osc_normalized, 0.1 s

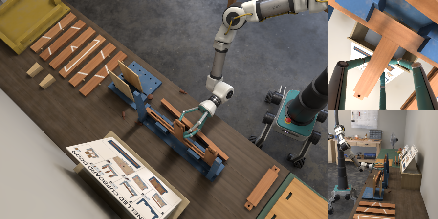R 616 -559 964, 95 -30 0, 30 95 1, 49, tips 0 -45 203, 21 10 200, -22 11 200. Base. Camera 955 -377 2255, -29 -23 -93, -45 89 -8

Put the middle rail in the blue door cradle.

[-0.021, 0.005, 0.005, 0.000, 0.000, 0.000, 0.59, 0.000, -0.075, 0.006, 0.000, -0.013, 0.000, 0.012, -0.006, 0.000, 0.000, 0.000, 0.000]
